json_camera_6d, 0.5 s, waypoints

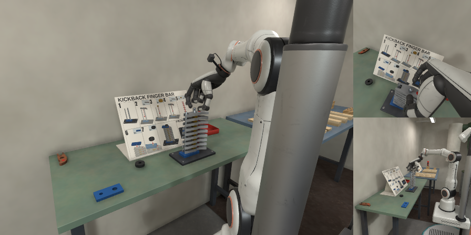R 81 -33 864, -26 96 11, -53 -23 82, 27, tips 24 33 155, 25 100 157, 9 62 95, -14 59 83, -31 57 75. Base. Camera 451, 2 -95 -30
{"arm": {"position": [0.081, -0.033, 0.864], "rotation": [-0.809, -0.153, -0.568, -0.528, -0.235, 0.816], "gripper": 0.027, "thumb": [0.024, 0.033, 0.155], "index": [0.025, 0.100, 0.157], "middle": [0.009, 0.062, 0.095], "ring": [-0.014, 0.059, 0.083], "little": [-0.031, 0.057, 0.075]}, "base": [0.000, 0.000, 0.000]}

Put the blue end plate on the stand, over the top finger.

{"arm": {"position": [-0.012, -0.046, 0.802], "rotation": [-0.808, -0.146, -0.571, -0.534, -0.232, 0.813], "gripper": 0.028, "thumb": [0.023, 0.032, 0.154], "index": [0.024, 0.101, 0.156], "middle": [0.009, 0.062, 0.106], "ring": [-0.014, 0.058, 0.091], "little": [-0.031, 0.056, 0.081]}, "base": [0.000, 0.000, 0.000]}
